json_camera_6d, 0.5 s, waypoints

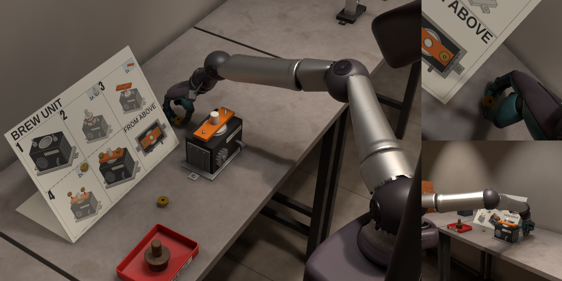R -87 -60 1805, 0 75 66, -90 -29 33, 20, tips 15 30 123, 24 66 125, 6 65 124, -10 40 63, -21 39 57. Base. Camera 1167, 0 -75 -66
{"arm": {"position": [-0.087, -0.060, 1.805], "rotation": [-0.445, 0.594, -0.670, -0.896, -0.293, 0.335], "gripper": 0.020, "thumb": [0.015, 0.030, 0.123], "index": [0.024, 0.066, 0.125], "middle": [0.006, 0.065, 0.124], "ring": [-0.010, 0.040, 0.063], "little": [-0.021, 0.039, 0.057]}, "base": [0.000, 0.000, 0.000]}

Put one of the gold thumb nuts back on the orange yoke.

{"arm": {"position": [-0.080, -0.133, 1.717], "rotation": [-0.445, 0.594, -0.670, -0.896, -0.293, 0.335], "gripper": 0.005, "thumb": [0.016, 0.038, 0.122], "index": [0.023, 0.059, 0.123], "middle": [0.006, 0.061, 0.123], "ring": [-0.010, 0.040, 0.059], "little": [-0.021, 0.040, 0.053]}, "base": [0.000, 0.000, 0.000]}
